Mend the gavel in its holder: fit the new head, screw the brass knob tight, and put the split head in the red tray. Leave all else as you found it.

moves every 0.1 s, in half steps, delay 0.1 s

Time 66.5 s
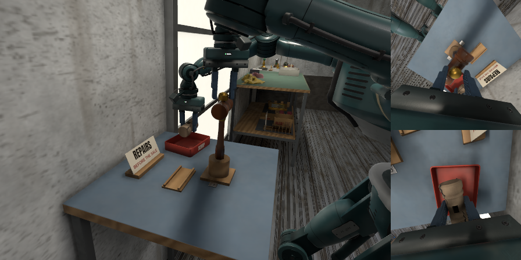C521 R496580464500600500406500535037e565501478 L520539412500600500403500476036e516488337

L500500500502378499500e509478498
L500500500502376499500
L500500500500376500500
L502500499500378500500e510476500
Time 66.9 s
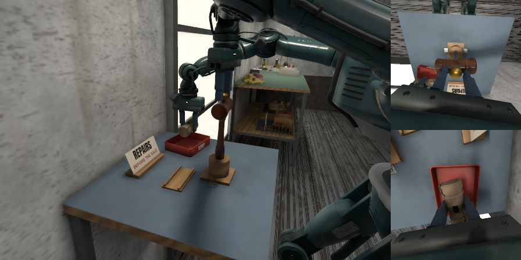C521 R496581464500600500406500535037e565501478 L520539412500600500459500409036e518483337

L500500500501378502500
L500500500501376502500
L500500500500378500500e514472502
L500500500500384500479
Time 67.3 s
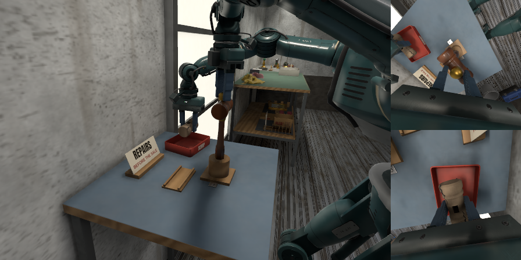C521 R496581464500600500406500535037e565501478 L520539412500600500545500411036e520478337

L500500500500428500500
L500500500500472500500
hold
L500500500500508500500
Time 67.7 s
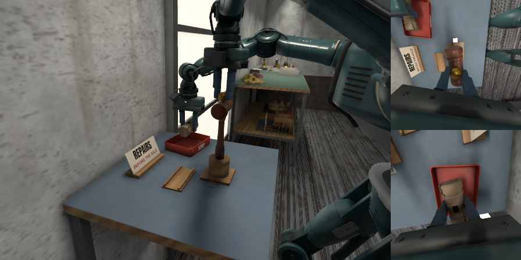C521 R496581464500600500406500535037e565501478 L520539412500600500579500439027e522474337

L502500499500552500500
L502500499500596500500e490518497
L500500500500618500500
L500500500499622498500
